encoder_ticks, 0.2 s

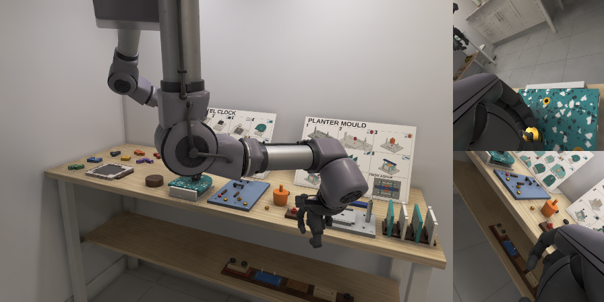R joints -5 -1 91 36 -77 -78, 358 -156 85, -1 2 -100, 30 95 2, 20, tips 15 22 108, 23 71 110, 5 43 74, -11 40 66, -27 38 59. L joints -17 35 83 74 -75 -110, 220 404 57, 1 0 -100, 4 100 0, 15, tips 16 -32 124, 22 -62 125, 5 -62 125, -12 -43 56, -28 -40 51. Torso joints 790. Base. Camera -83 -730 511, 34 89 -28, 94 -35 2
1991,2032,3085,2456,1172,1159,20,15,22,108,23,71,110,5,43,74,-11,40,66,-27,38,59,1850,2444,2988,2895,1197,797,15,16,-32,124,22,-62,125,5,-62,125,-12,-43,56,-28,-40,51,790,0,0,2048

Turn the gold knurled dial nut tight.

1990,2033,3084,2458,1172,1159,20,15,22,108,23,71,110,5,44,73,-11,40,66,-27,38,59,1941,2379,2936,2734,991,576,0,19,-65,109,21,-46,119,5,-45,117,-12,-43,55,-27,-40,51,790,0,0,2048
